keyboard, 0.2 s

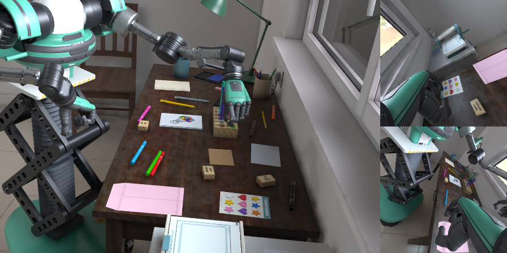R -279 581 1081, 0 100 -1, 36 1 93, 14, tips 18 26 107, 17 67 108, 7 43 74, -10 40 66, -22 39 59. L 163 582 1205, -2 100 -8, -16 7 98, 10, tips 18 -30 107, 17 -65 108, 6 -43 74, -10 -40 66, -21 -40 59. Base. Camera 780, 3 44 90, 100 -8 0

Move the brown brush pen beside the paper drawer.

L> d10 f8 w12 i1 q3 j1 z4 thumb -1 3 0 index 0 -2 0
